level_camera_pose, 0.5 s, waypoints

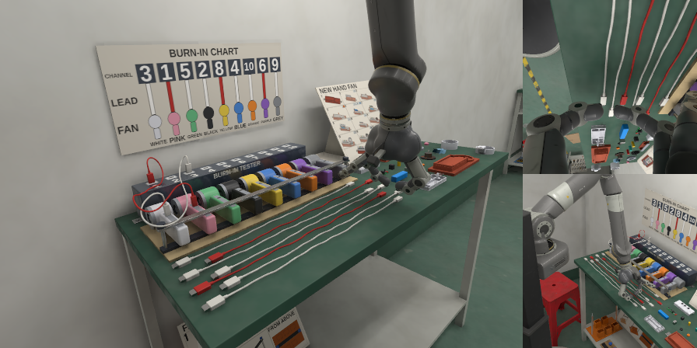R 301 296 695, 15 94 30, -65 -13 74, 15, tips 0 -22 157, 30 123 159, 0 16 159, -30 120 161. Base. Camera 341, -2 33 94, 100 7 0
R575574424515594530435487574015t500500500i500500500m500500500r500500500 B500500500

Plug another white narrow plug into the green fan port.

R577576424518594530435488575016t500501501i500502498m500502501r500505495
